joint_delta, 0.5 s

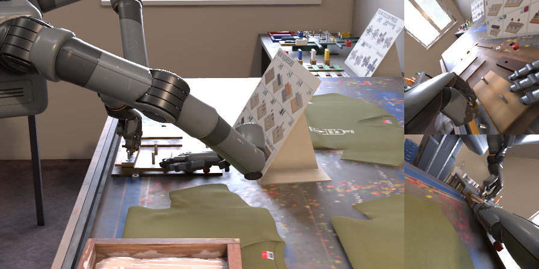R joints 61 46 -96 61 -29 73 54, 480 -104 -23, -17 25 -95, -53 79 30, 29, tips 58 103 74, 33 143 96, 6 154 101, -22 144 97. L joints 110 22 -116 111 -94 80 -16, 362 43 53, -2 0 -100, -52 -85 1, 14, tips 17 -31 123, 25 -61 124, 6 -63 124, -13 -42 57. Torso joints 695. Base. Camera -84 -1615 657, 35 88 -32, 93 -37 0

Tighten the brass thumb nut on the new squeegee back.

R503500495502491491505485i500500500m499491509r500499500 L537516490574400453413504t501503500i500497500m500497500r500501500 B500500500
